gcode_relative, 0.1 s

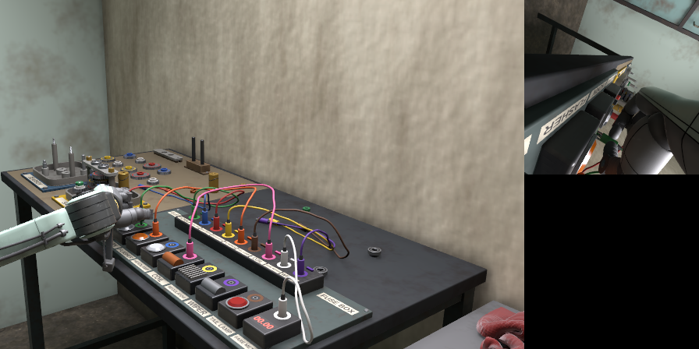R 494 -165 68, 94 -26 -23, 25 97 -7, 0, tips 23 42 129, 24 67 131, 8 54 75, -14 52 67. Base. Camera -471 -829 476, 89 36 -27, 38 -93 2

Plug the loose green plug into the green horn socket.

G91 G1 X-0.7 Y-0.7 Z-1.0
